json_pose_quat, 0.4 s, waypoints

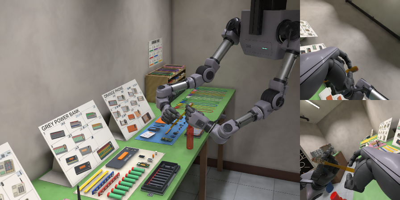R 581 -3 178, -35 86 -36, 87 44 22, 10, tips 15 29 109, 22 64 110, 5 43 74, -11 40 66, -27 38 59. L 537 7 247, 0 -94 33, -91 -13 -39, 0, tips 15 -34 108, 22 -54 109, 5 -45 63, -12 -43 55, -28 -40 51. Base. Camera 1394 1284 758, -43 -85 -30, -89 45 -2
{"right": {"position": [0.581, -0.003, 0.178], "rotation": [0.430, -0.378, -0.733, -0.368], "gripper": 0.010, "thumb": [0.015, 0.029, 0.109], "index": [0.022, 0.064, 0.110], "middle": [0.005, 0.043, 0.074], "ring": [-0.011, 0.040, 0.066], "little": [-0.027, 0.038, 0.059]}, "left": {"position": [0.537, 0.007, 0.247], "rotation": [0.444, 0.312, -0.485, 0.685], "gripper": 0.000, "thumb": [0.015, -0.034, 0.108], "index": [0.022, -0.054, 0.109], "middle": [0.005, -0.045, 0.063], "ring": [-0.012, -0.043, 0.055], "little": [-0.028, -0.040, 0.051]}, "base": [0.000, 0.000, 0.000]}

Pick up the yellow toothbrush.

{"right": {"position": [0.587, -0.020, 0.185], "thumb": [0.015, 0.028, 0.109], "index": [0.023, 0.064, 0.110], "ring": [-0.012, 0.040, 0.065], "little": [-0.027, 0.037, 0.059]}, "left": {"thumb": [0.017, -0.047, 0.102], "index": [0.021, -0.043, 0.102], "middle": [0.005, -0.044, 0.063], "ring": [-0.012, -0.043, 0.056], "little": [-0.027, -0.040, 0.051]}}
